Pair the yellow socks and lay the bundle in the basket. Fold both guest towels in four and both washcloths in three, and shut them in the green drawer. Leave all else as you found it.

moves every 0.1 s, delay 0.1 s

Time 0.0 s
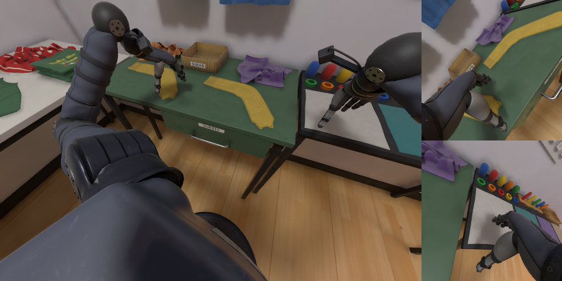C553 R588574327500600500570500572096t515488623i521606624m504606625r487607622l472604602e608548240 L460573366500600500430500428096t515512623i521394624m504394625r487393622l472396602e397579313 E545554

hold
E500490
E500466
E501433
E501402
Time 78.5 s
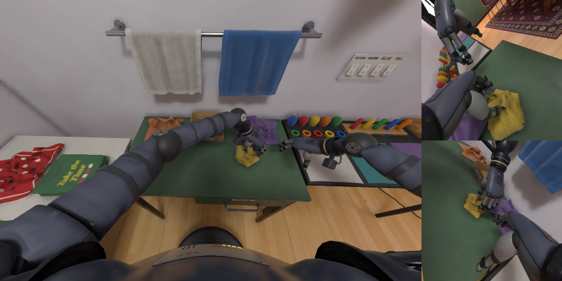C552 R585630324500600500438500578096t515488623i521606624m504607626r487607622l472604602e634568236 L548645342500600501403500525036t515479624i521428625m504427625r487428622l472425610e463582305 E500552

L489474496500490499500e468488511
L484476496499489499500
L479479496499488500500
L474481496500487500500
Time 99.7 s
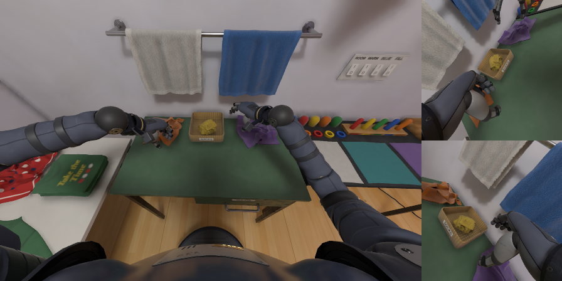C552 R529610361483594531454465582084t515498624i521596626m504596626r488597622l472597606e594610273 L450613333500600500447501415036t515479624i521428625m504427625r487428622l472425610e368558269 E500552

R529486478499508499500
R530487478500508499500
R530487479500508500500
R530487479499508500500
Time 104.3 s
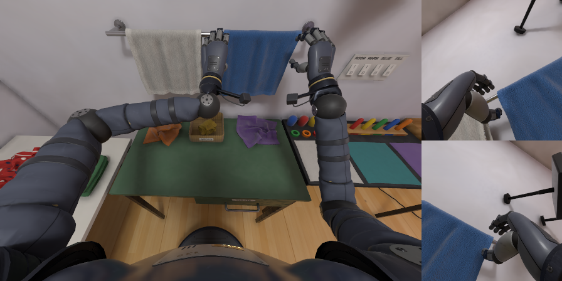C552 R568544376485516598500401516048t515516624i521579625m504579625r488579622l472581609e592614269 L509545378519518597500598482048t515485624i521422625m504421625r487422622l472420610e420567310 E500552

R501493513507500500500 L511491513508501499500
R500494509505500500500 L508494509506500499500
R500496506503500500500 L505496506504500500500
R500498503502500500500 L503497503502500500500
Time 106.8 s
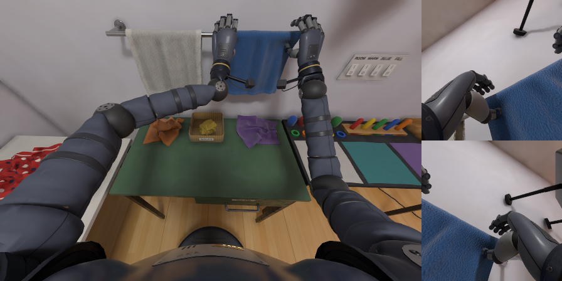C552 R568541396485504599500400504048t515516624i521579625m504579625r488579622l472581609e587607282 L516540397520503598500600497048t515484624i521422625m504422625r487422622l472420610e434565312 E500552

Rt500504500m500495500r500495500l500495500 Lt500495500i500505500m500505500r500505500
Rt500504500i500496500m500495500r500494500l500495500 Lt500496500i500505500m500505500r500505500l500504500
Ri500496500m500495500r500494500l500495500 Li500505500m500505500r500505500
Rt500504500i500496500m500495500r500494500l500495500 Lt500497500i500505500m500505500r500505500l500504500
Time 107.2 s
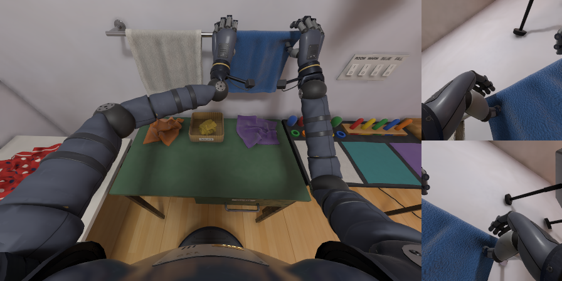C552 R568541396485504599500400504037t515521624i521573625m504572625r488572622l472575609e587607282 L516540397520503598500600497035t515478624i521428625m504428625r488428622l472424610e434565312 E500552

Rt500504500i500496500m500495500r500494500l501495500 Lt500496500i500505500m500505500r500505500l500505500
Rt499504500i500496500m500495500r500494500l501495500 Lt500496500i500505500m500505500r500505500
Rt499504500i500496500m500495500r500494500l500495500 Lt500496500i500505500m500505500r500505500l501505500
Rt500504500i500496500m500495500r500494500l500495500 Lt500496500i500505500m500506500r500505500l501506500
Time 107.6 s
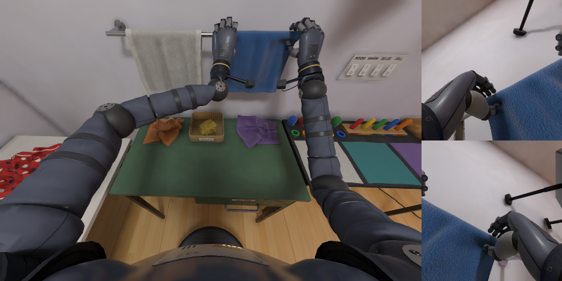C552 R568541396485504599500400504026t515525624i521567625m504565625r488564622l473567609e587607282 L516540397520503598500600497024t515474624i521435625m504435626r488435622l472430610e434565312 E500552

Rt500505500i500496500m500495500r500494499l500495500 Lt500495500i500505500m500506500r500505500l500506500
Rt500505500i500496500m500494500r500493499l500495500 Lt500495500i500505500m500506500r500505500l500506500
Rt500506500i500496501m500494500r500493499l500495500 Lt500494500i500506500m500507499r500506500l500506500
Rt500507499i500496500m500493499r500497499l500495500 Lt500497500i500506500m500508499r500506500l500506500
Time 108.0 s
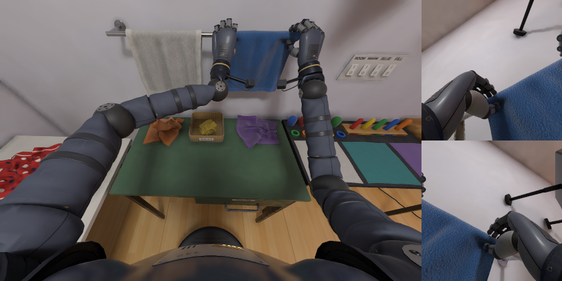C552 R568540396485503599500400503020t515527625i521563625m504561626r488561623l472562609e587607283 L516540397520503598500600497019t515473625i521440626m504439627r488440622l472437610e434565313 E500552

Rt500503499i500495500m500492499l500495500 Lt500497499i500507499m500503498r500507499l500506500
Ri500494500m501496498l500495500 Li500509499r500508499l500506500
Ri500494500r500498499l500494500 Li500509499r500506499l500506499
Ri500493499l500494500 Lt500493498i500505498m501502499r501504498
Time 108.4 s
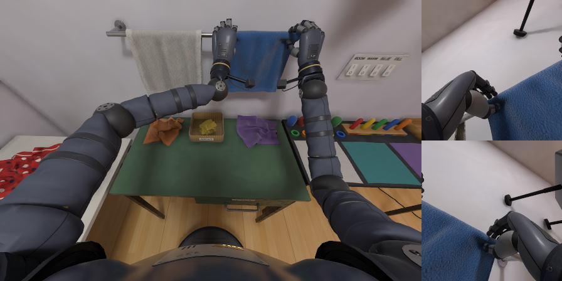C552 R568540396485503599500400503017t515526625i521558626m504559627r487559622l472555609e587607283 L516540397520503598500600497017t515475625i521444627m503442626r487444623l472446610e434565313 E500552

Ri500491499l501495500 Lt501488497i499506497m501503499r501505498
Rt501507499i500495499l501500500 Lt501484497i499508497m500504499
Rt501512497i499492497m500495498r500498499 Lt501485497m500503499r501504498
Rt501515497i499491496m500494498l500501500 Lr501505498
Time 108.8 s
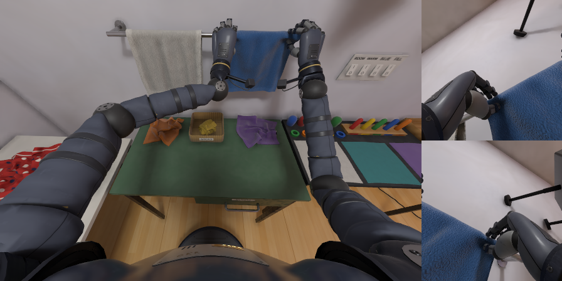C552 R568540395485503599500400503016t515526625i522557627m504559626r487559622l473550609e587607283 L516540397520503598500600497015t515473625i521444626m504443625r487444623l472449609e434565313 E500552

Rl500499500 Lm500503499
Rt501515497 Lr500503499
Ri499492497m500495498l500498500 Ll500501500
Rt501516496m500494498 Lt501487497i499508497r501503499
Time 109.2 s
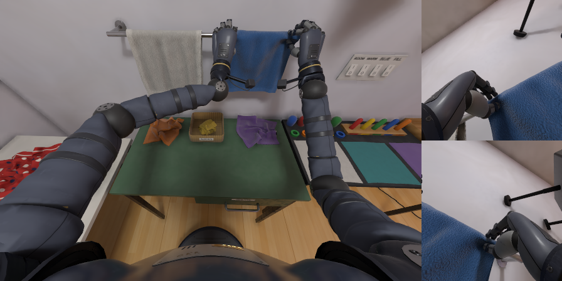C552 R568540395485503599500400503013t515527625i521554627m504557626r487558621l473550609e587607283 L516540397520503598500600497012t515472625i521445626m504444625r487445623l472449609e434565313 E500552

Lt501487497
hold
hold
Ri500494498
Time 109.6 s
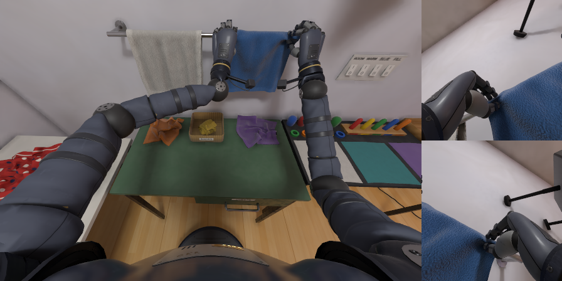C552 R568540395485503599500400503011t514528625i521552626m504556626r487557621l472549610e587607283 L516540397520503598500600497010t515471625i521446626m504445625r488446622l472450609e434565314 E500552

hold
Lm500502500
hold
Li500507498
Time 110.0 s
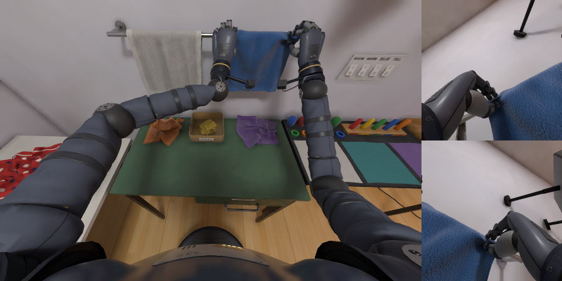C552 R568540395485503599500400503011t515528625i521552626m504556626r487557621l472549610e587607283 L516540397520503598500600497010t515471625i521446626m504445625r488446622l472450609e434565314 E500552

L499503507t501487497l501501500
hold
Li499507498
Lt501487497m501502499
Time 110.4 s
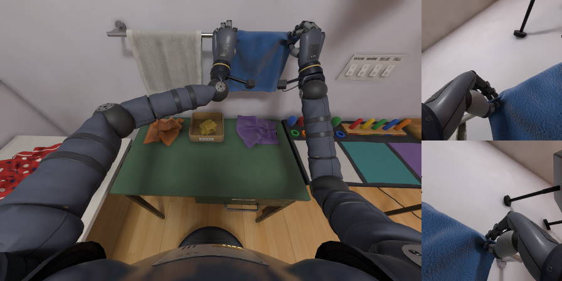C552 R568540395485503599500400503010t514529625i521551626m504556626r487557621l472549610e587607283 L516540397520503598500600497008t515470625i522447626m504445625r488446622l473450609e434565314 E500552

hold
Li499507497m500503499
hold
hold
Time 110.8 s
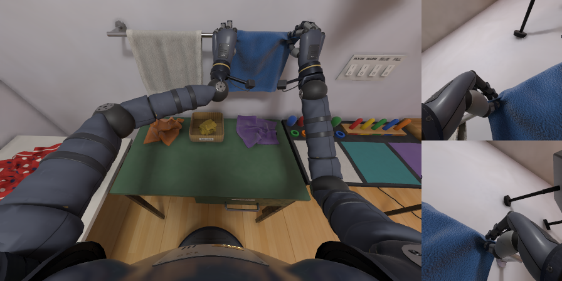C552 R568540395485503599500400503009t514529625i521551626m504556626r487557621l472549610e587607283 L516540397520503598500600497008t515469625i521448626m504446625r488447622l473451609e434565314 E500552

Lt501487497i500507498
hold
Rt502516496i499494497m500495498 L499503508t501485496i500507498r500502499
R500503506 L499503507t501483495i499508497m500503499
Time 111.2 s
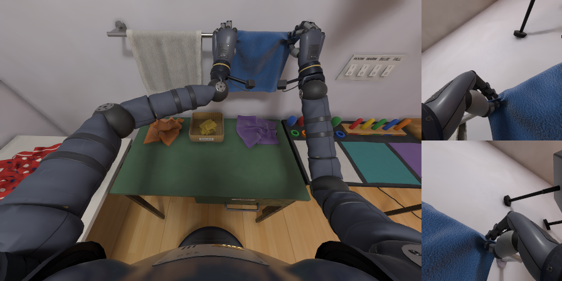C552 R568540395485503599500400503008t514530625i521550626m504556626r487557621l472549610e587607283 L516540396520503598500600497006t515469625i521450626m504447625r488447622l473451609e434565314 E500552

R500503505t502516496 L499503505
R500503504i500495498m501495498 L499503504
R500503502 L499502503m501503499
R500502501 L499502501
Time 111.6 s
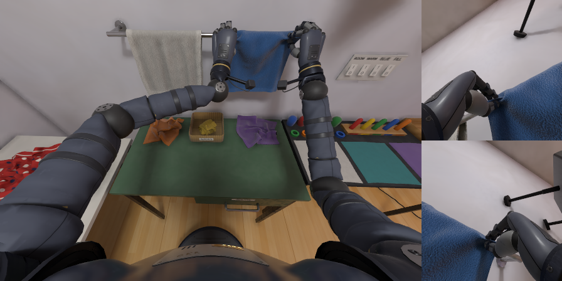C552 R568540394485503599500400503004t515532624i520549625m504555626r487557621l472549610e587608282 L516540396520503598500600497004t515468625i521451625m503447625r488448621l473451609e433565313 E500552

R500502500t501515496 L499501500
R500502499m500495498 L499501499
R500501498i499494498 L500500498e498498500
R500500498m500495498 L500500497e497497500
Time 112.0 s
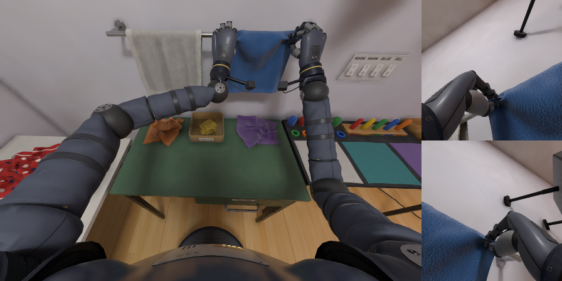C552 R568540393485503599500400503003t515533625i521549625m504554625r487557621l472549610e588608281 L516540394520503598500600497003t515467625i521450625m504447625r488448621l473451609e433566312 E500552

R500500498 L500500497
hold
R500499499
hold
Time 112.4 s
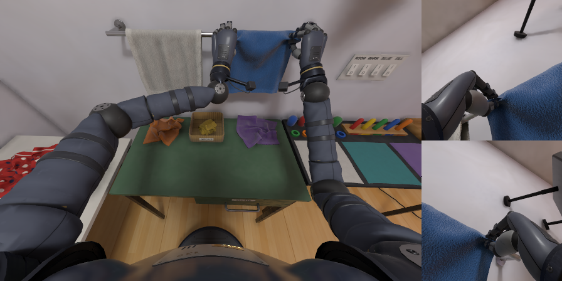C552 R568540391485504599500400504002t515534625i521550626m504552625r487557621l472549610e588609280 L516540393520503598500600497003t515467625i521450626m504447625r488448621l473451609e432565312 E500552

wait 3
R499499497t502517494i499491496m500496498r500499500 L500499497t502482494i499510496m500504498
R499499494t503528489i499485493m500493497r501498499 L500499494t503472489i498515494m500507497r500502499
R500498493t505535483i498480490m500491495r501497499 L499498492t505464483i498520491m500509496r500503499
R500498492t505535483r501497499 L499498493t504463482i496520490m501510495
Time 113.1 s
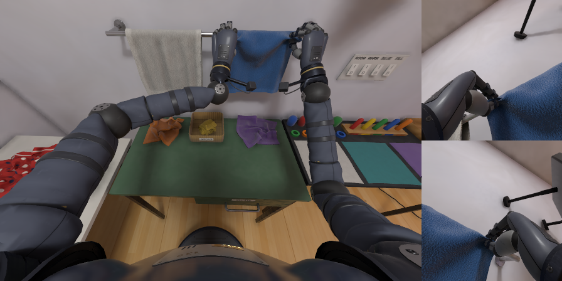C552 R568540390485504599500400504001t514535624i519551626m504552625r487556621l472549610e588609279 L516540392520503598500600497002t516466625i523451625m504448625r488449621l473451609e431565312 E500552

R500499493i500478490 L500498493
R500499493m502491496 L500499493t505463482i496520490m501510495r500502499
R500498493m502490496 L500499493
R499498493t505534483r500499500 L500498493
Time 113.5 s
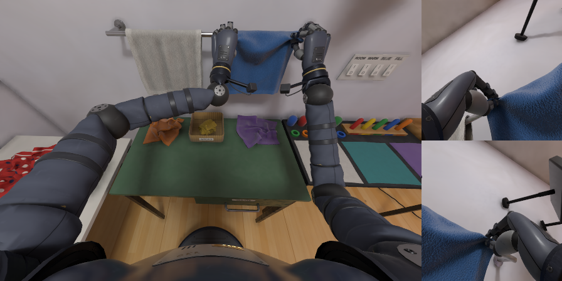C552 R568539387485504599500400504000t515537624i521551626m503551625r488554620l472549610e588610277 L515539389520503598500600497000t514464624i521450626m505448625r488452620l473451609e430566312 E500552

R499498493t505535483i498478489m501490495 L499498493
R500499493 L499498493i496522489m500511495
R500499496r500499500
L500499498
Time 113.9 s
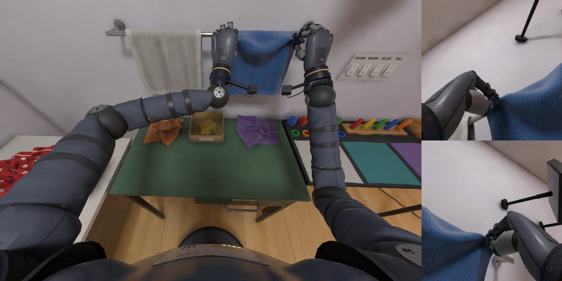C552 R568539384485504599500400504000t515537624i521551626m504551625r488553620l472549610e589611276 L515538386520503598500600497000t514464624i522450626m505448625r488453619l473451609e429566312 E500552

hold
Rr500499500 L500500500t505463482
hold
hold
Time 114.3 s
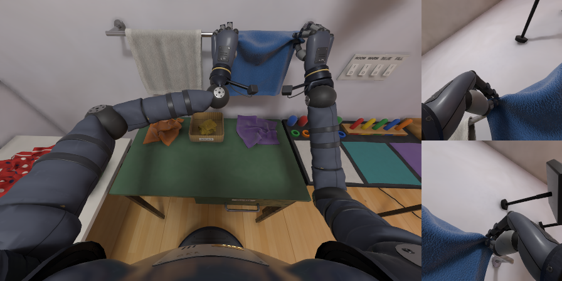C552 R568539384485504599500400504000t515537624i521551626m504551625r488552620l472549610e589611276 L515538385520503598500600497000t514464624i522450626m504448626r488453619l473451609e429566312 E500552

Rr500499500
hold
hold
Rr500499500
